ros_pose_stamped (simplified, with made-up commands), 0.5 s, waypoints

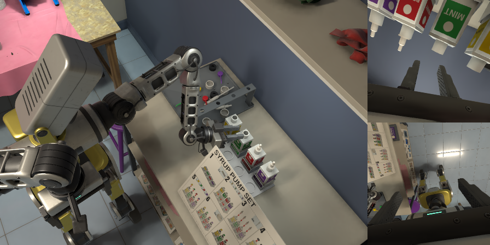R 340 -25 586, 0 0 -100, 0 -100 0, 110. L 280 599 185, 44 88 -17, -89 41 -20, 35. Base. Camera 642 -20 1302, -40 36 -84, 62 78 4
right_pose: {position: {x: 0.3404, y: -0.0251, z: 0.5864}, orientation: {x: -1.000, y: 0.001, z: 0.000, w: 0.001}}
right_gripper: {position: 0.1100}
left_pose: {position: {x: 0.2796, y: 0.5986, z: 0.1855}, orientation: {x: -0.466, y: 0.605, z: 0.281, w: 0.581}}
left_gripper: {position: 0.0353}
base: {forward: 0.0000, left: 0.0000, turn_left: 0.000}

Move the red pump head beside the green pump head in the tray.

right_pose: {position: {x: 0.3404, y: -0.0251, z: 0.5865}, orientation: {x: -1.000, y: 0.001, z: 0.000, w: 0.001}}
left_pose: {position: {x: 0.1736, y: 0.6352, z: 0.1937}, orientation: {x: -0.742, y: 0.455, z: 0.230, w: 0.435}}
